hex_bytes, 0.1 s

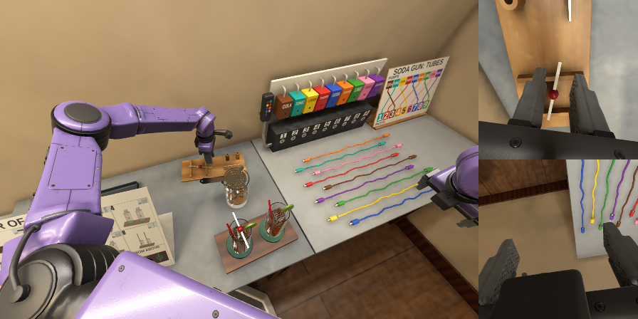R 503 422 207, 47 86 18, -35 0 94, 94. L -127 626 517, 0 100 0, -8 0 -100, 28. Base. Head 20 51. Camera 1537, 0 78 63, 100 0 0

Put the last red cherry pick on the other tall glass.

800800800800800800000800800800800800800B3B800800800800800
